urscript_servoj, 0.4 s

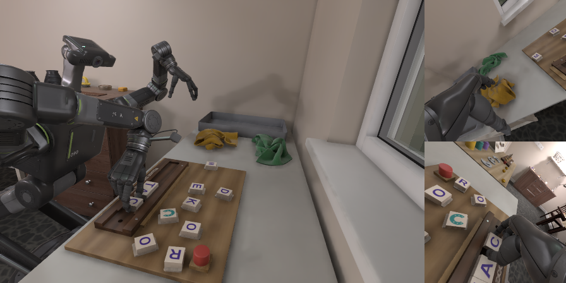R joints 147 31 -123 112 105 -105 160, 472 -228 40, 0 0 -100, -5 -100 0, 21, tips 15 22 124, 16 72 125, 7 45 63, -10 43 56, -22 42 51. L joints 140 69 -66 114 96 -109 46, 427 317 242, 0 0 -100, -100 0 0, 96, tips 15 12 123, 21 -106 124, 4 -106 125, -13 -107 122, -28 -104 102. Torso joints 98. Base. Camera 757 -692 412, -16 93 -34, 98 19 6
servoj([2.5736, 0.5495, -2.1418, 1.9588, 1.8413, -1.8364, 2.7842]) # right
rq_move(200) # right
set_thumb([0.015, 0.022, 0.124]) # right
set_index([0.016, 0.072, 0.125]) # right
set_middle([0.007, 0.045, 0.063]) # right
set_ring([-0.010, 0.043, 0.056]) # right
set_little([-0.022, 0.042, 0.051]) # right
servoj([2.4441, 1.2017, -1.1523, 1.9866, 1.6824, -1.8937, 0.7976]) # left
rq_move(0) # left
set_thumb([0.015, 0.012, 0.123]) # left
set_index([0.021, -0.106, 0.124]) # left
set_middle([0.004, -0.106, 0.125]) # left
set_ring([-0.013, -0.107, 0.122]) # left
set_little([-0.028, -0.104, 0.102]) # left
set_torso([0.098])
set_base([0.000, 0.000, 0.0000])

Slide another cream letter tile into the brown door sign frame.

servoj([2.5667, 0.4640, -2.1111, 1.7465, 1.8640, -1.8955, 2.6757]) # right
rq_move(160) # right
set_thumb([0.015, 0.012, 0.124]) # right
set_index([0.015, 0.082, 0.125]) # right
set_middle([0.007, 0.044, 0.069]) # right
set_ring([-0.010, 0.040, 0.060]) # right
set_little([-0.022, 0.041, 0.054]) # right
servoj([2.4406, 1.2030, -1.1541, 1.9879, 1.6807, -1.8906, 0.7971]) # left
set_base([0.000, 0.000, -0.0001])
